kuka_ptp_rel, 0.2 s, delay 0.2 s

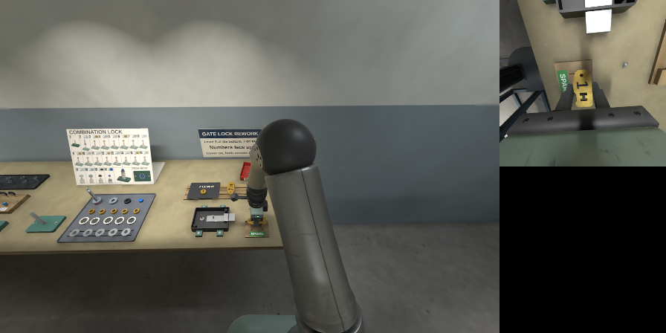R joints -24 36 -8 116 10 29 96, 477 130 48, 0 0 -100, 100 4 0, 35. Torso joints 529. Camera 17 151 750, 76 1 -65, 1 -100 0

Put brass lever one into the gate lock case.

PTP_REL {A1 -2.97, A2 -1.36, A3 -0.88, A4 -1.97, A5 -0.33, A6 3.39, A7 2.71}
GRIP(25.1)
